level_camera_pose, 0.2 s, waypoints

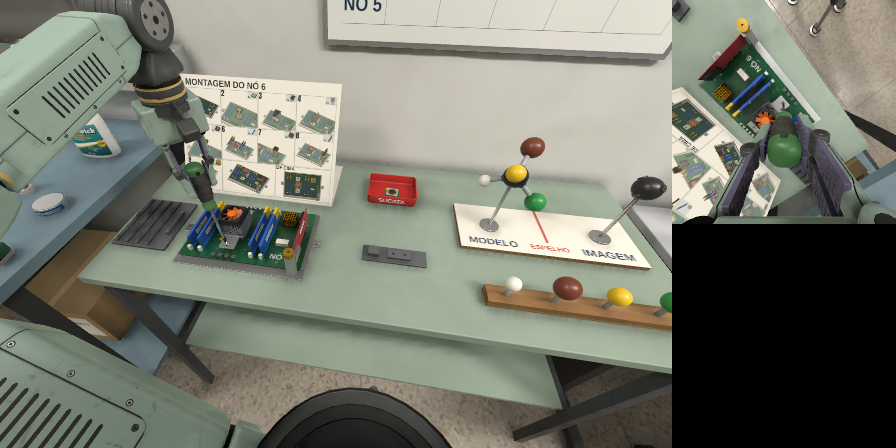R -251 324 428, 0 100 0, -76 0 -65, 31. Base. Head 9 46. Camera 529, 0 72 70, 100 0 0
R437581357500600500424500435031 B500500500 E500500

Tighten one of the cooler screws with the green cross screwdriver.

R437581357500600500466500406022
